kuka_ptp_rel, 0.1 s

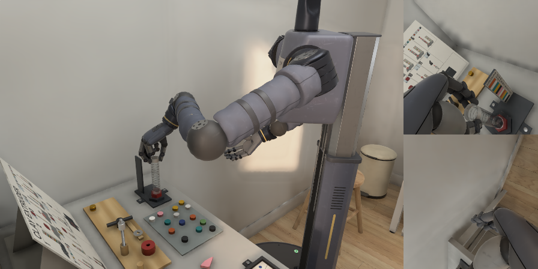R joints -59 19 -12 127 -69 -15 -124, 272 -201 95, 94 32 11, 20 -25 -95, 96, tips 15 -12 123, 21 106 124, 4 106 125, -13 107 122, -28 104 102. L joints 63 33 -81 110 30 -94 94, 529 113 167, 1 -2 -100, -94 -35 0, 21, tips 14 -28 125, 23 -63 125, 6 -65 125, -11 -43 56, -22 -42 51. Torso joints 728. Base. Camera 279 1027 638, 9 -92 -38, -100 -10 0

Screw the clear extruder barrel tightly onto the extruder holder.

L: PTP_REL {A1 -0.01, A2 -0.32, A3 -0.42, A4 -0.44, A5 -0.55, A6 -0.22, A7 -0.11}
L: GRIP(5.9)
